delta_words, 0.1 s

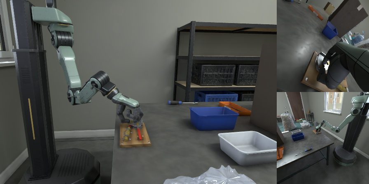R -28 332 773, 12 99 -9, 99 -12 1, 4, tips 23 39 128, 24 72 130, 9 54 76, -14 52 68. Base. Camera 361, 0 22 98, 100 -1 0

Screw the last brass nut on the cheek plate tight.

R right 1 away 1 tipnear 2 ccw 20 tipleft 2 open 1t500499501i500501500m500499504r500499504 B500500500
